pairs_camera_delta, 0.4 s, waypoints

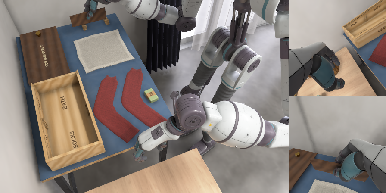R -312 -450 1448, -47 67 58, -37 -74 55, 2, tips 22 46 152, 32 67 154, 6 68 154. L 24 197 957, 1 59 81, 92 -31 22, 48, tips 21 -24 153, 30 -92 155, 6 -92 154. Camera 1038, 0 -59 -80

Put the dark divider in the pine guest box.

R: position x=-11 y=+102 z=-109 rotation rx=+0.0 ry=+0.0 rz=-0.6 grip=-2 thumb thumb_x=+4 thumb_y=+32 thumb_z=-15 index index_x=-3 index_y=-23 index_z=-11 middle middle_x=+1 middle_y=-11 middle_z=-5 | L: position x=+0 y=-1 z=+0 rotation rx=+0.0 ry=+0.0 rz=+0.1 thumb thumb_x=-1 thumb_y=+0 thumb_z=+0 index index_x=+0 index_y=+0 index_z=+0 middle middle_x=+0 middle_y=+0 middle_z=+0
